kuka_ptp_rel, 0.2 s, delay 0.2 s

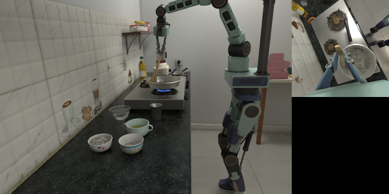R joints -47 29 -54 83 5 72 -82, 557 -10 378, 10 -32 -94, -97 18 -16, 20. Torso joints 444. Base. Camera 333 1489 501, 22 -93 -29, -97 -21 -6

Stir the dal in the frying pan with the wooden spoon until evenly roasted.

PTP_REL {A1 -1.08, A2 0.33, A3 -1.38, A4 0.43, A5 -2.94, A6 3.00, A7 1.50}
GRIP(0.0)
